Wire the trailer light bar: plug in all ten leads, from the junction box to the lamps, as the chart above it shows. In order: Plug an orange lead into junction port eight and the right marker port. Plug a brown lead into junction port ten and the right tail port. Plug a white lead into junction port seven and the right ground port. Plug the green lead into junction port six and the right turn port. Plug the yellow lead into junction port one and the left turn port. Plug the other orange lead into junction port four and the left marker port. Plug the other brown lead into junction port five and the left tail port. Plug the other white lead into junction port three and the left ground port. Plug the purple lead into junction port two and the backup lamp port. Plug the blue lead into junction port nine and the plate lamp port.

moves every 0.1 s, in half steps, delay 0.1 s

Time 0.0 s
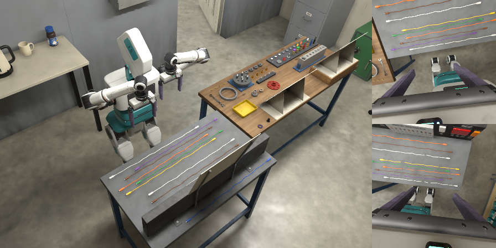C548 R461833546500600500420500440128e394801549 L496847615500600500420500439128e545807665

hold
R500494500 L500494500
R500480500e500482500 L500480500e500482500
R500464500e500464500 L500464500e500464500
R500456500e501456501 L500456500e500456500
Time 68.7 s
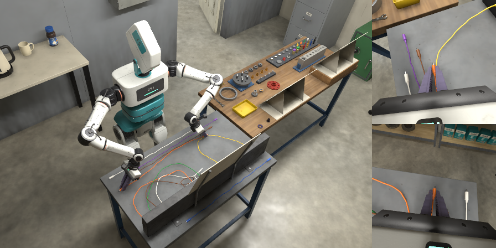C548 R426936499461587469437500578010e387842523 L559936610545587522545499411010e571844648

hold
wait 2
R512478497500492500500 L504484495503506500500
R528458494498482499500 L511462486504514501500
R546448500500474497500 L525448479506522499500
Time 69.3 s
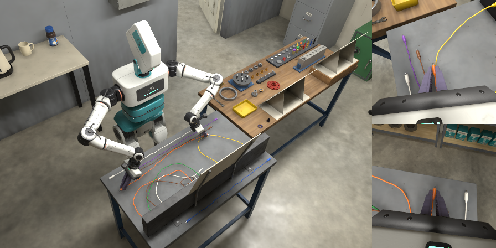C548 R429932499464587466432501574010e386840523 L560932608546586521540501408010e571842648

R560448504500470497500 L533448478507526498500
R574456510500468497500 L540454478507528498500
R583464517501466496500 L545462482507530498500
R588472521499464494500e542480495 L550470486507532498500
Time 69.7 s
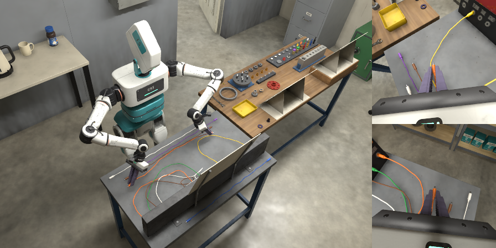C548 R445922501475588458416503555010e391836522 L569922604551585515520506402010e572835652

R591478524499464494500 L554474487505532497500
R594482526501464496500 L556480488506530499500
R596486530501464496500 L554484489506530499500
R596490530499466494500 L556488491507530498500
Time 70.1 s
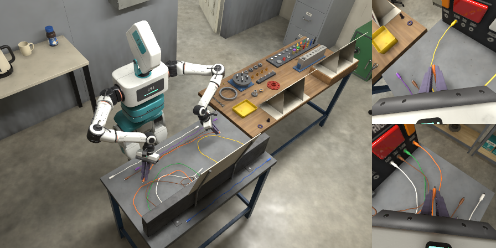C548 R465918507491588454405505529010e403833522 L581917601554584506496510401010e574832660

R598492531499466494500 L556492491505530497500
R598496534499464494500 L557494492505530497500
R599498536499464494500e562498509 L556496494507530498500
R601498537499464494500e563496511 L559498493507530498500e502494532
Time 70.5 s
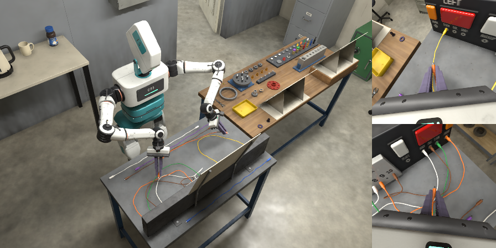C548 R487917515506588453400509503010e416833523 L593916599556583498473515405010e574831667

R601498537499464494500 L559500493507532498500e501492531
R602500535499464494500 L559502493506530499500
R602502535501466496500 L560502492506530499500e502510532
R604504534501466496500 L561504490507530498500e503522528
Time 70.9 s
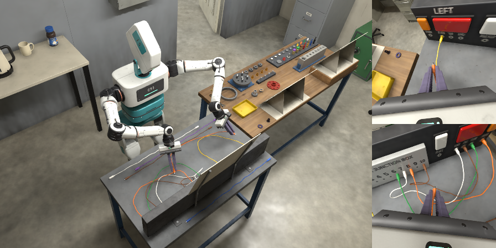C548 R510917523521587456403512477010e430834526 L607916598555583489452520415010e575831674

R605508532499466494500 L563506489505528497500
R603510528499468494500 L565508485504528498500
R602512522499468494500 L566510484504528498500
R603516518499470494500 L566516481505526497500
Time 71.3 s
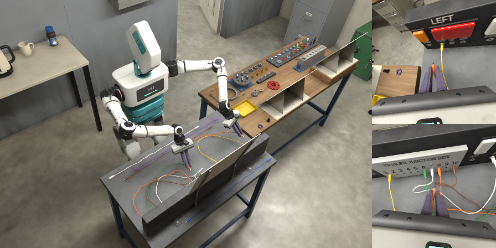C548 R533919529534587463413514453010e442838532 L621918595552583481435524428010e575834676

R599520510499474494500 L564520477505522497500
R587524500500480497500 L561524474504518498500
R570526492500486497500 L555526472503514500500
R552526485500490497500 L542524472
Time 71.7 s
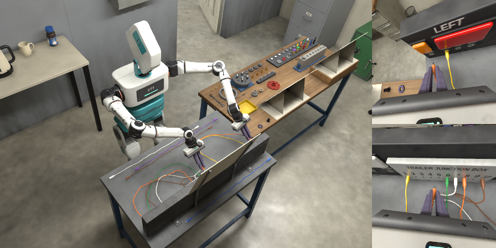C548 R553924530541586469422516440010e454845540 L635923589550583476426527439010e575837669

R536524480 L530520478500504500500
R517514485 L516512487
hold
hold
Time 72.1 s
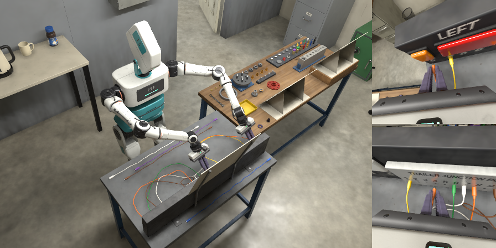C548 R558927528542586470423516438010e457848543 L639926586549583475425527440010e575840664

hold
R502498494 L502500497
R503498490 L505500494
R506498489 L505500491
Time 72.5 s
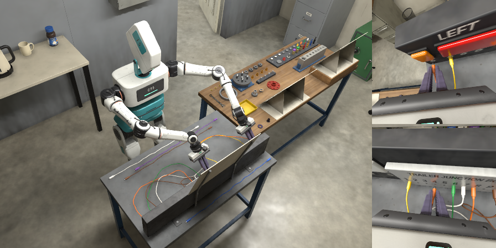C548 R558927527542586470423516438010e457848543 L640926586549583475425527440010e575840664

R509500489 L509500489
R509500489 L510500487
R508500486 L510500487
R511502483 L511500486
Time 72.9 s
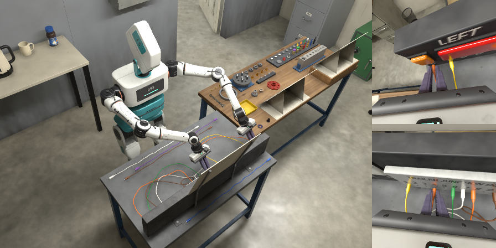C548 R559927525542586471423516438010e459849545 L641926584549584476425527440010e574841660

R514502483 L514500483
R515502481 L515500481
R514500483 L514500483
R511500483 L511500486
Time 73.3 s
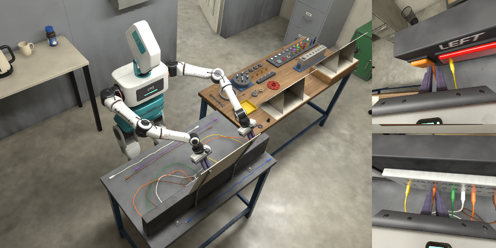C548 R560927524541587471423516438010e460850547 L642926583549584477425527440010e574842658

hold
hold
R505500494 L505500494
R500498500 L499500502
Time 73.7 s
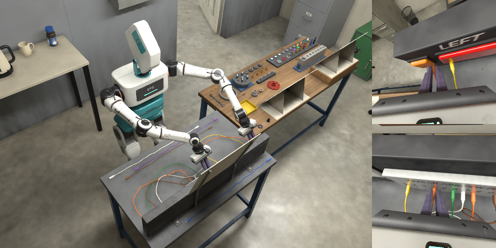C548 R560927524541586471423516438010e460850546 L642926583549584477425527440010e574842659

R499498502 L498500503
R499498502498500499514 L496500502498500499515
R498498499498500499509 L497500500500500500509
R500498497 L500498497
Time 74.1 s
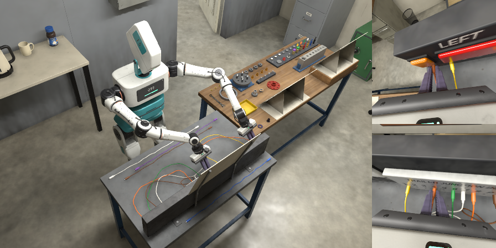C548 R560926524542585470423516438024e459849545 L642926583550583475425527440010e574841660

hold
L500500500
hold
hold
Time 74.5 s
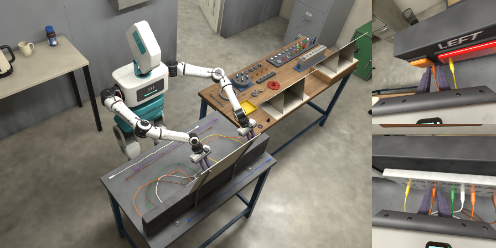C548 R560926524542585470423516438019e459849545 L642926583550583475425527440019e574842660

L500500500
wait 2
R483484505502502501500 L487482507500498500500
R464466510502506501500 L469466516498494499500
R439458506500512500500 L456460524497488500500
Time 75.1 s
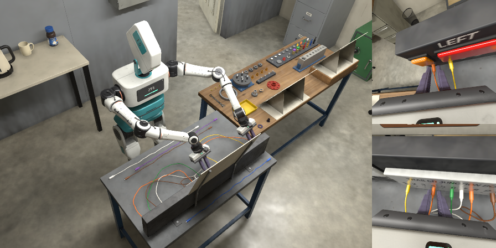C548 R556923525541586469422516440019e456846541 L639923584551583476426527438019e575838664

R418466504500520503500 L446466529496480502500
R406474497502526504500 L443474534496474502500e501472531
R398480493502528504500 L440480534494472501500e500476523
R393488489501530506500 L441486532494470501500
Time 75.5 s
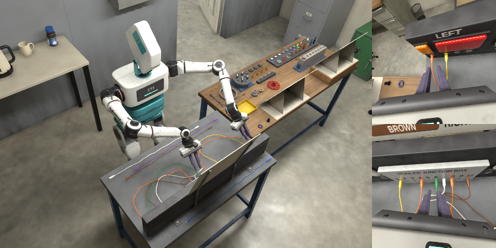C548 R536916525534586463412515455019e443837532 L626916591554582482438524425019e575833672

R392494488501532506500 L443492534496468502500
R393496487501534506500 L443496534495466503500
R392498485501536506500 L443498534493466502500
R392500485502536507500 L444500532494466501500
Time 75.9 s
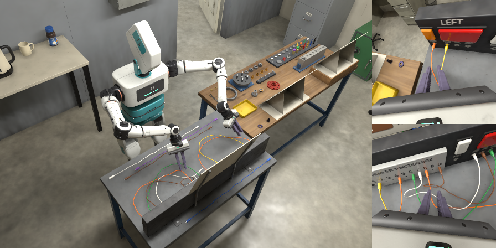C548 R513915522522587456403513478019e431833527 L613915599556582492459520411019e575832674

R393504484502536507500 L444502532494466501500
R393506484501536506500e453488488 L445504531493466502500
R394504485501536506500e452488490 L447506532495464503500
R396504486502536507500e449498490 L447506532496464502500
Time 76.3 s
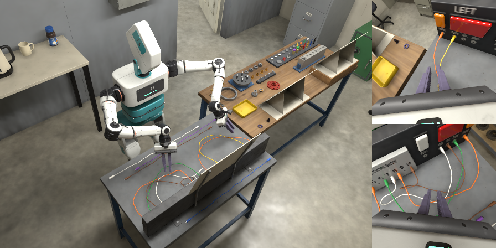C548 R489916518506588452401510505019e419831524 L601915606556583503484514402019e575832673

R398508488502536507500 L447506532494466501500
R399508489501536506500 L447508532493466502500
R401508493501536506500 L448510533493466502500
R404510495501536506500 L450512531494466501500
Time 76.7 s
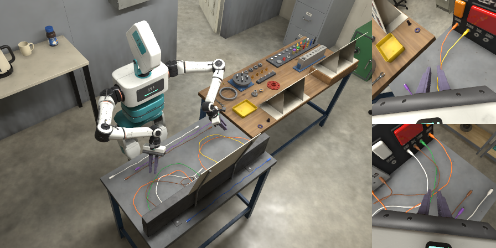C548 R467917516491588454405506531019e407832522 L589917613554583513510509401019e575833671

R407512495501536506500 L450514531494464501500e499504482
R411514496501534506500 L450514531493464502500
R416518503501534506500 L450516531493466502500
R424520506501534506500 L454520532494466501500
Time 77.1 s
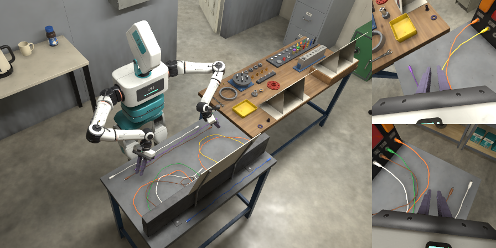C548 R447920515476588459417503556019e396834522 L578920620548585522536504407019e575835668

R433520508501534506500 L458522530494466501500
R443522511501530506500 L466522527495470503500
R457522512500526503500 L473522524496474502500
R470520512500522503500 L479522519497480500500
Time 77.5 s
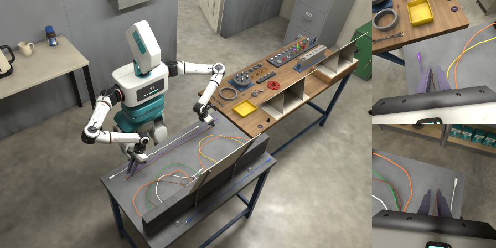C548 R434925518464587466432500573019e391838522 L570925626542586530556501417019e575839667

R481516511500516503500 L486518512497486500500
R492508507 L492510507497492500500
R499502502500502500500
hold
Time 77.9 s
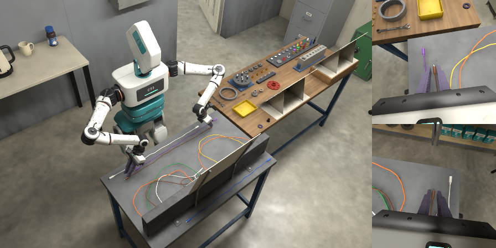C548 R432927519461587469437500578019e391839522 L568927628540586531562500421019e575840667

hold
R502514501500502500500 L501512498502498501500
R502526504 L502526501
R500532503e517508498 L502532501
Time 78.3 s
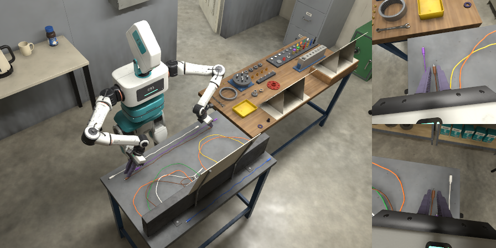C548 R432930519461587470438500579019e392841522 L568930628539586532563501422019e575842667

R502532501500500500500 L500532500499500502500
R500526500 L499526502
R500518500 L500520500
R500510500500500500500 L500510497
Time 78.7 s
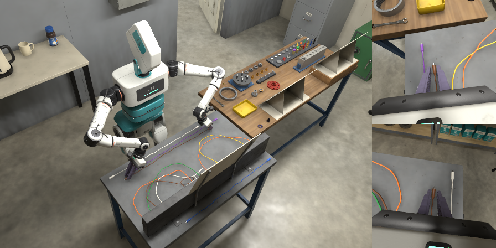C548 R432936520460587470439500579019e395842522 L568936628538587532563501422019e575844666

hold
R500500500 L499500502
R500500500500500500481 L499500502500500500481
hold
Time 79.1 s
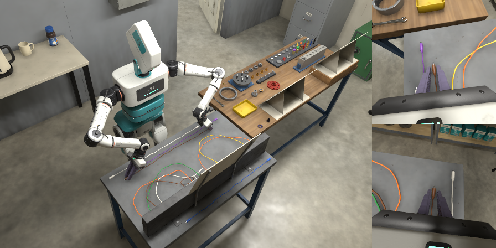C548 R432936520460587470439500579019e395843522 L568936628538587532563501422019e575845666

hold
hold
hold
hold
R512478494498492499500 L506480489500508500500
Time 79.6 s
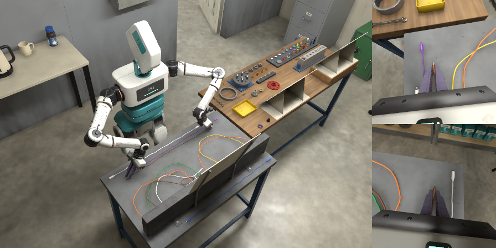C548 R432936520460587470439499579010e395843522 L568936628538587532563501422011e575845665

R527458491500482497500 L513458477500516500500
R543450491500476497500 L519448469500524500500
R556450491500472497500 L523450465500530500500
R568456495500468497500 L528456461500532500500e499470504
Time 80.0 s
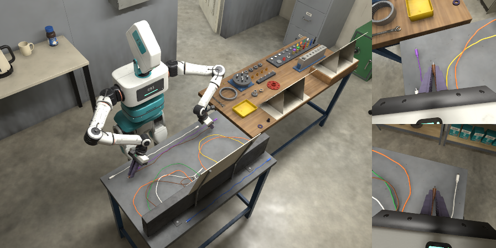C548 R441926517468587463426501567010e397837522 L572926622543587524548501412011e575839667

R575464498500466497500 L531464461500534500500e499468507
R580470502500464497500 L533470462498534499500e500478516
R580476505500464497500 L534476463498534499500
R582482506499466494500 L536480465500536500500
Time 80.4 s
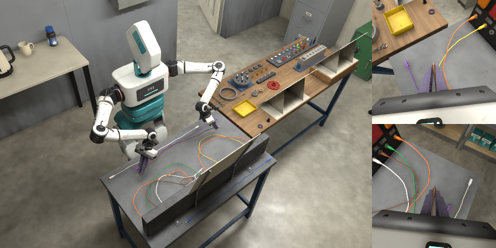C548 R458919518481588456411503545010e406834522 L579919613548587512524500403011e575834670

R583486507499466494500 L533484465500536500500
R585490509499466494500 L533488465498534499500
R585492512501464496500 L535492466498534499500
R586494514500464497500 L535494466500534500500
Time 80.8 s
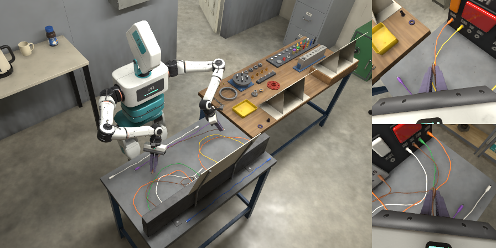C548 R477917520496588453402506520010e415832523 L587917605550587499497500400011e575833674

R587496516498466496500e542490508 L533496468500534500500
R588498514499466494500 L533498468498536499500
R588498514501464496500 L535500469498536499500
R588500514501464496500 L535500466500534500500
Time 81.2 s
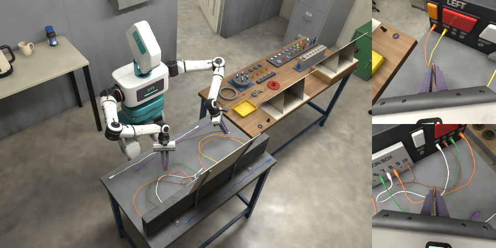C548 R497916523511588453401508493010e425832525 L594916598548587485470500405011e575833678

R588504514499466494500 L536502465500534500500
R591504514499466494500 L536504465500534500500e499496507
R595504512499464494500 L537506463499536502500
R599508510499464494500 L541508458498536499500
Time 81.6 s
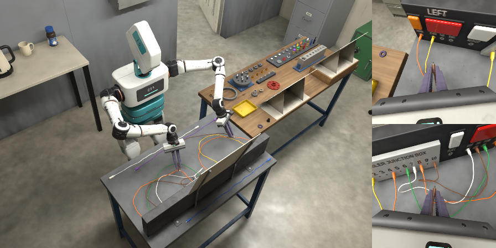C548 R517917526525587458406511467010e434834528 L602917590541587474446500416011e575833679

R602512507499466494500 L543512455498534499500
R600516500501468496500 L544516451500532500500
R595522493500472497500 L545520449500528500500
R582526486498478496500 L543526452498522499500
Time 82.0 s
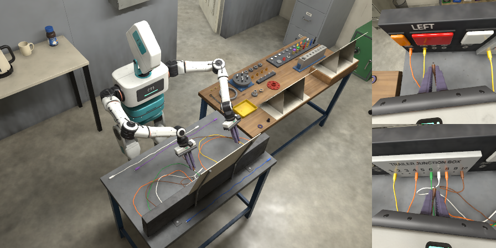C548 R539921527536587466417513445010e445839533 L612921580534587464427500431011e575836673

R568528482498484496500 L539528457498516499500
R549526480500490497500 L530526462
R533522481 L521522471500504500500
R517512485 L512512484
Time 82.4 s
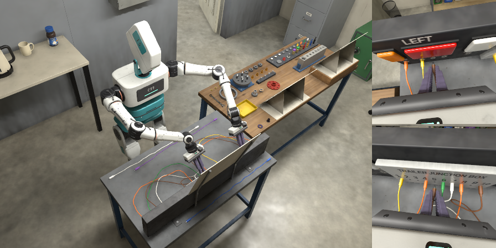C548 R551926523540586469422514438010e452846538 L620926571531587461422499437011e575841663

R504504495
hold
hold
R501500498 L501500498
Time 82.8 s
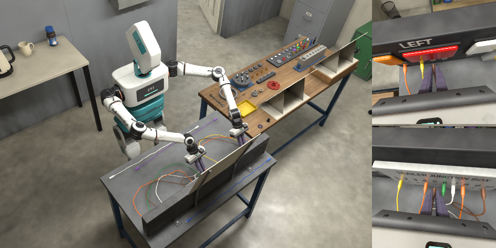C548 R551927522541586468422514438010e453847539 L620927571531587461422499438011e575841663

R505498497 L504500495
R508498493 L505500491
R507500491 L507500491
R509502489 L509500489
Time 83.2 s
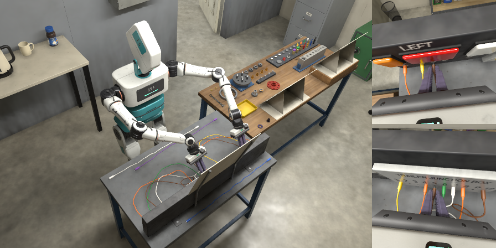C548 R553927521540586468422514439010e454847540 L621927569530587461422499438011e574842661

R510500487 L510500487
R512500484 L512500484
R514502483 L515500484
R515502481 L515500484
